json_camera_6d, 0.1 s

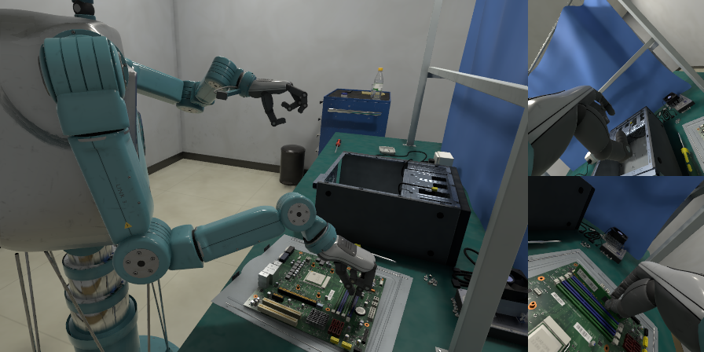R 189 236 660, 14 90 41, 94 1 -35, 0, tips 17 40 124, 17 51 126, 6 45 62. L 77 -145 816, 54 82 20, -82 46 34, 23, tips 17 -21 107, 17 -73 108, 6 -44 74. Camera 495, 3 -93 -36
{"right": {"position": [0.189, 0.236, 0.660], "rotation": [0.316, -0.432, 0.845, 0.938, 0.007, -0.347], "gripper": 0.000, "thumb": [0.017, 0.040, 0.124], "index": [0.017, 0.051, 0.126], "middle": [0.006, 0.045, 0.062]}, "left": {"position": [0.077, -0.145, 0.816], "rotation": [-0.192, 0.344, -0.919, -0.821, 0.456, 0.342], "gripper": 0.023, "thumb": [0.017, -0.021, 0.107], "index": [0.017, -0.073, 0.108], "middle": [0.006, -0.044, 0.074]}}

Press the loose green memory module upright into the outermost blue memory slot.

{"right": {"position": [0.190, 0.237, 0.660], "rotation": [0.315, -0.432, 0.845, 0.938, 0.006, -0.347], "gripper": 0.000, "thumb": [0.022, 0.066, 0.112], "index": [0.022, 0.026, 0.113], "middle": [0.006, 0.045, 0.062]}, "left": {"position": [0.077, -0.144, 0.816], "rotation": [-0.192, 0.344, -0.919, -0.822, 0.456, 0.342], "gripper": 0.022, "thumb": [0.016, -0.021, 0.107], "index": [0.016, -0.072, 0.108], "middle": [0.006, -0.044, 0.074]}}
